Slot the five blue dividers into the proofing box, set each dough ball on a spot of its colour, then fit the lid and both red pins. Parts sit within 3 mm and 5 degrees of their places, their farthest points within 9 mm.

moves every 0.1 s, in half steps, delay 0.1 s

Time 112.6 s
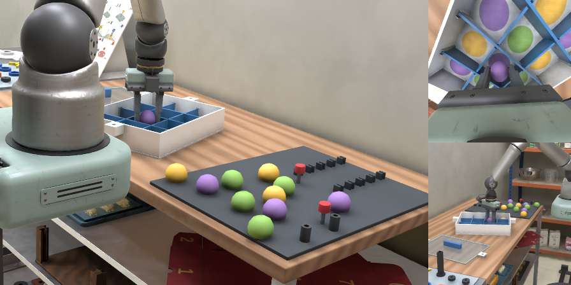C518 R467616634500600500596500527039e451488577

R500528500
R500516500500500500510
R500506500500500500509
hold
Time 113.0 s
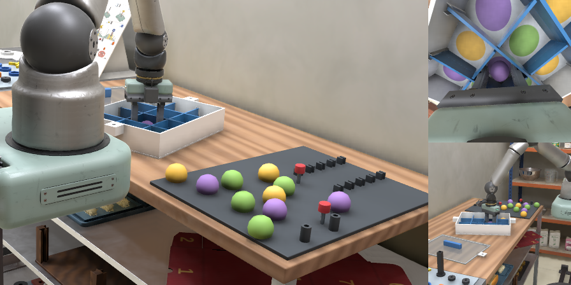C518 R467622634500600500596500527049e452492580

hold
hold
hold
R500488500
R500474500
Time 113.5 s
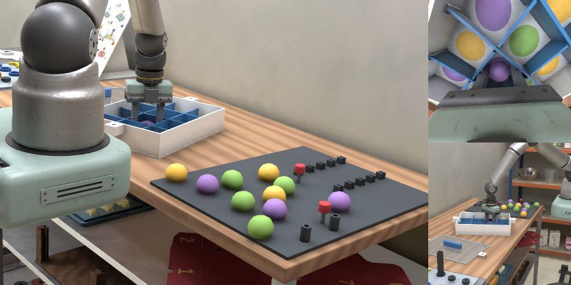C518 R467621634500600500596500527048e452492580

R500452500
R500434500
R502430492
R506438478
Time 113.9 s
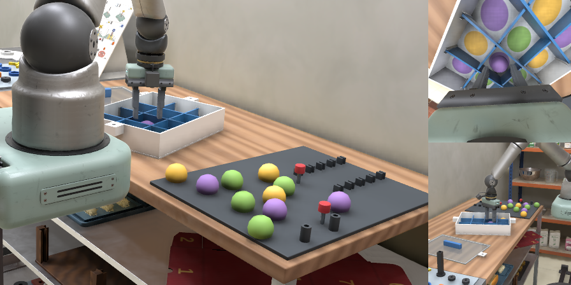C518 R467610634500600500596500527048e451486576

R513450452
R523462426500500500510
R529474408
R529484401e509456445
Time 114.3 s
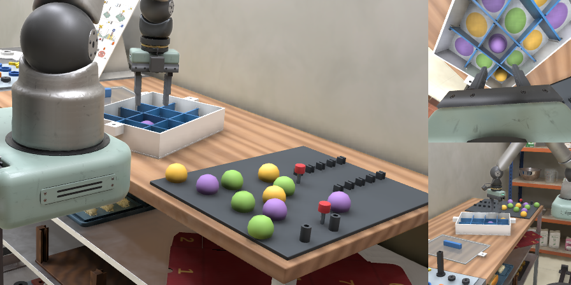C518 R471600622500600501596499527058e452475566

R530492398
R530496398
R533498399
R531500400
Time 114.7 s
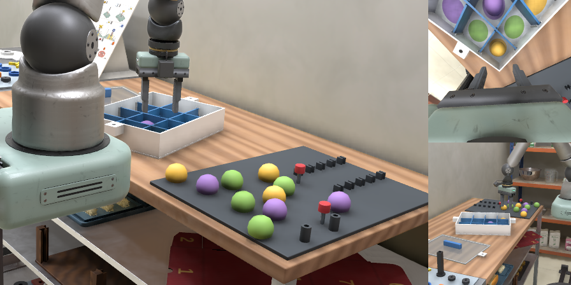C518 R478598599500600501596500527058e455466553

R530504398
R532506397
R531512400
R529520404
